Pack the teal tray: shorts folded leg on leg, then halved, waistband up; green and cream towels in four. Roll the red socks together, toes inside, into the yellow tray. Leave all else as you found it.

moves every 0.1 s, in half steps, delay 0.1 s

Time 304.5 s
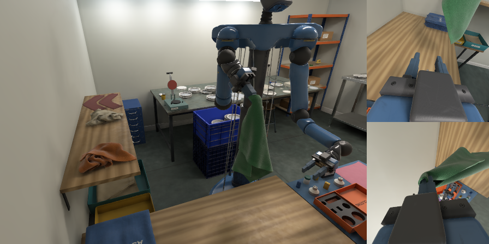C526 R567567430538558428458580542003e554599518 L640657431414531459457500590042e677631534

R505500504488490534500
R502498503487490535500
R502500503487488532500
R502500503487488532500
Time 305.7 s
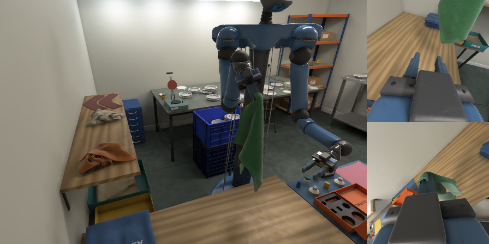C526 R569567432514554417406534506003e563605520 L640657431414531459457500590042e677631534

R504500502498490534500
R504500502501490535500
R504500502503492534500
R502500503501492535500
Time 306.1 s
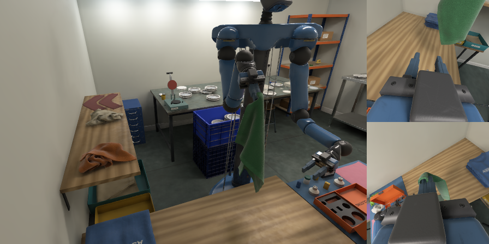C526 R570568432506555417400508498003e567605521 L640657431414531459457500590042e677631534

R502498503501492535500
R502498503501492535500
R502498503502490537500
R504500502502490537500
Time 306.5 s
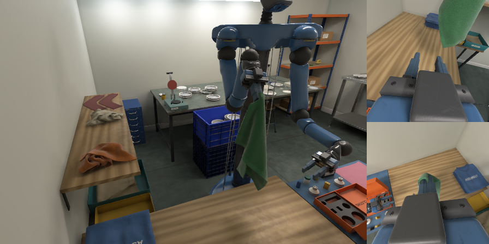C526 R570568433496556417402481492003e571604520 L640657431414531459457500590042e677631534

R504500502501492535500
R504498502501492535500
R502498503501492535500
R502498503501490535500
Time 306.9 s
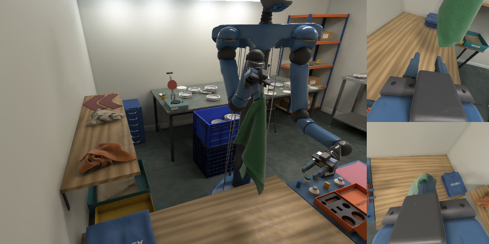C526 R571567433487555417412456485003e575605521 L640657431414531459457500590042e677631534

R502498503501490535500
R504498502503492534500
R504498502505492534500
R502500503510492534500
